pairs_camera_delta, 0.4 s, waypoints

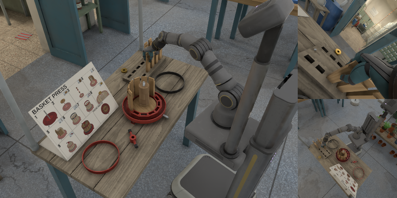R -4 -243 1664, 1 71 70, -85 -36 38, 10, tips 13 28 104, 18 51 105, 4 50 105. Base. Camera 1108, 0 -71 -70

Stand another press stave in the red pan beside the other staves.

position x=+13 y=-26 z=-77 rotation rx=+1.0 ry=+3.6 rz=+4.4 grip=-10 thumb thumb_x=+0 thumb_y=+5 thumb_z=-2 index index_x=-1 index_y=-2 index_z=+0 middle middle_x=+0 middle_y=-3 middle_z=-1 | base forward=+0 left=+0 turn_left=+0.0
